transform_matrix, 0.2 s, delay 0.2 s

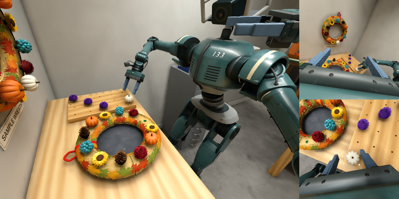R 405 -255 93, 49 28 -83, 50 -87 0, 66. L 309 218 471, 71 -70 -7, -70 -71 12, 110. Base. Camera 649 443 473, -42 -75 -51, -89 46 5
right matrix: 0.716 0.498 0.489 0.405 0.412 -0.867 0.279 -0.255 0.563 0.002 -0.826 0.093; gripper: 0.066
left matrix: 0.131 -0.696 0.706 0.309 0.033 -0.709 -0.704 0.218 0.991 0.115 -0.070 0.471; gripper: 0.110
base: 0.000 0.000 0.000

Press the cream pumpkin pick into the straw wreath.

right matrix: 0.717 0.497 0.488 0.404 0.413 -0.868 0.277 -0.260 0.561 0.003 -0.827 0.084
left matrix: 0.131 -0.695 0.707 0.309 0.033 -0.709 -0.704 0.218 0.991 0.115 -0.070 0.471
